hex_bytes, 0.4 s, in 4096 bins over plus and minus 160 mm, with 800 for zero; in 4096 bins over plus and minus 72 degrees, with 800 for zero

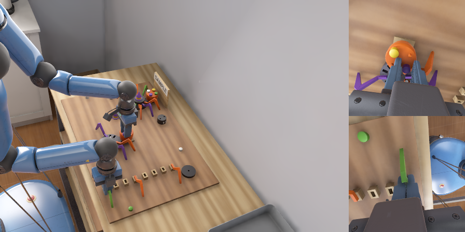R -121 1074 741, 0 100 -1, -89 0 -45, 6. L -83 1047 1014, 0 100 0, 50 0 -87, 22. Camera 1119, 8 67 73, 99 -12 0

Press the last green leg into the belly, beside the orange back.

7A67D968F7FC7FA798FEE80C7CC72B7FD802817C42
